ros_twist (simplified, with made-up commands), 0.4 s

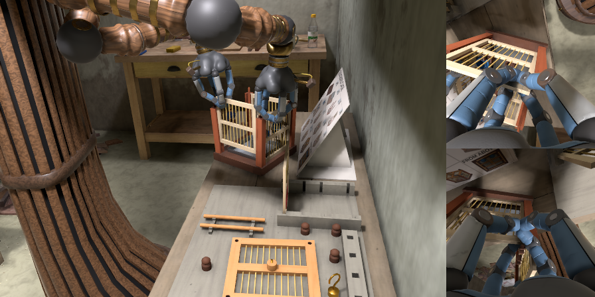R 634 37 203, -8 5 -100, -96 -28 6, 0, tips 0 -11 170, 10 -2 169, -2 5 167, -34 24 181. L 456 129 231, 20 -11 -97, -93 -33 -16, 0, tips 0 1 175, 8 -1 177, 4 -13 179, -6 -10 173. Camera 583 -1123 673, -9 89 -44, 100 7 -7

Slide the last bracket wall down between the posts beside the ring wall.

right_twist: {linear: {x: 0.000, y: -0.001, z: 0.000}, angular: {x: 0.00, y: 0.00, z: 0.00}}
right_gripper: {position: 0.008}
right_thumb: {thumb_x: 0.000, thumb_y: -0.052, thumb_z: 0.034}
right_index: {index_x: 0.070, index_y: -0.003, index_z: 0.055}
right_middle: {middle_x: -0.005, middle_y: 0.070, middle_z: 0.052}
right_ring: {ring_x: -0.074, ring_y: -0.001, ring_z: 0.070}
left_twist: {linear: {x: 0.001, y: -0.002, z: 0.000}, angular: {x: 0.00, y: 0.00, z: 0.00}}
left_gripper: {position: 0.000}
left_thumb: {thumb_x: 0.000, thumb_y: 0.000, thumb_z: 0.000}
left_index: {index_x: 0.000, index_y: 0.000, index_z: 0.000}
left_middle: {middle_x: 0.000, middle_y: 0.000, middle_z: 0.000}
left_ring: {ring_x: 0.000, ring_y: 0.000, ring_z: 0.000}
